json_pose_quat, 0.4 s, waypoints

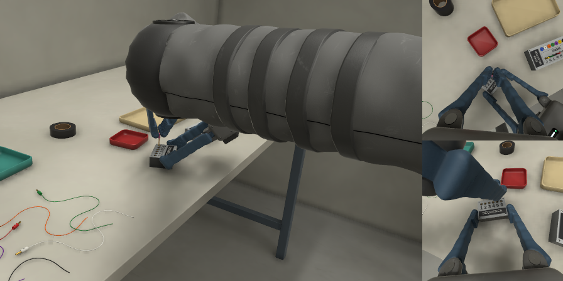R 707 -17 24, 61 47 -64, 61 -79 0, 69. L 743 -8 70, 43 -17 -88, -38 -93 0, 3. Camera 100 561 433, 59 -69 -41, -73 -67 8
{"right": {"position": [0.707, -0.017, 0.024], "rotation": [0.137, -0.857, -0.294, -0.401], "gripper": 0.069}, "left": {"position": [0.743, -0.008, 0.070], "rotation": [0.045, 0.953, -0.186, 0.237], "gripper": 0.003}}

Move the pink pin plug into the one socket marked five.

{"right": {"position": [0.707, -0.017, 0.023], "rotation": [0.136, -0.857, -0.293, -0.402], "gripper": 0.059}, "left": {"position": [0.746, -0.010, 0.067], "rotation": [0.045, 0.952, -0.186, 0.239], "gripper": 0.000}}
